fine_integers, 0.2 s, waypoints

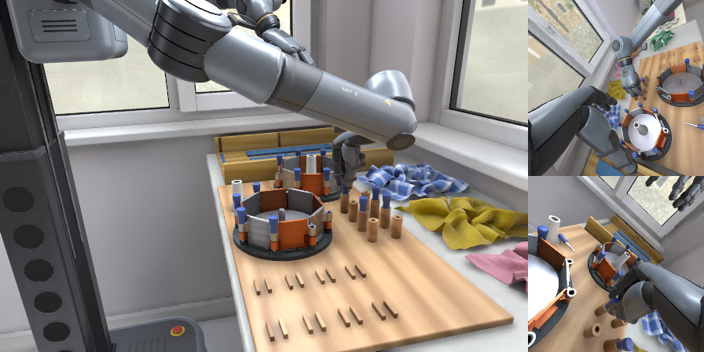R 566 -239 88, 0 4 -100, -1 100 4, 5, tips 16 36 123, 25 59 125, 6 57 124, -13 40 64. L 499 -30 274, 1 -1 -100, -65 76 -1, 96, tips 17 13 122, 29 -106 123, 6 -107 125, -18 -107 121. Base. Camera 236 -916 368, 20 92 -34, 97 -23 -4
56571,-23932,8765,-190,31404,642,546,1610,3623,12350,2458,5926,12531,560,5710,12442,-1318,4032,6364,49909,-2981,27446,-10801,29446,-129,9600,1686,1268,12195,2906,-10598,12349,560,-10690,12459,-1799,-10700,12100,0,0,0

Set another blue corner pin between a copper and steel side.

56591,-23938,10946,-187,31393,647,0,2066,6391,11111,2361,4245,11898,560,4449,11771,-1316,4034,6127,49903,-2969,27451,-10801,29445,-128,9600,1684,1260,12197,2906,-10594,12350,560,-10686,12460,-1799,-10704,12098,0,-2,1
